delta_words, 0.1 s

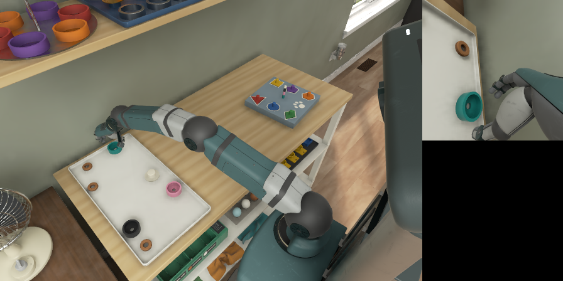R -421 833 814, 5 92 39, -99 0 13, 68, tips 15 5 124, 24 88 125, 7 88 125. Base. Camera 898, -1 72 69, 100 2 0

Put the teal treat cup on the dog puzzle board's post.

R left 4 down 2 near 2 tipaway 0 open 1t500500500i500500500m500500500 B500500500
